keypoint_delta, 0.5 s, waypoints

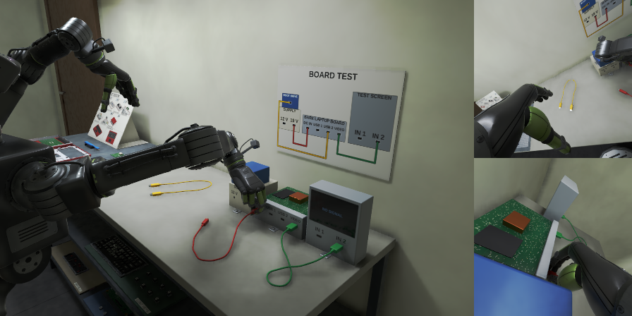R 58 472 944, 11 99 4, 58 -3 -81, 5, tips 12 37 124, 25 56 126, 8 58 125, -10 40 61, -20 38 55. L -346 161 999, 0 100 0, -53 0 -85, 96, tips 15 12 123, 21 -106 124, 4 -106 125, -13 -107 122, -28 -104 102. Base. Camera 521, 0 31 95, 100 0 0

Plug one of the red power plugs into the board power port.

R499500494503499500498500509t510543474i494476488m497478488r500500500l501500500 L503502504500499500500499500 B500500501
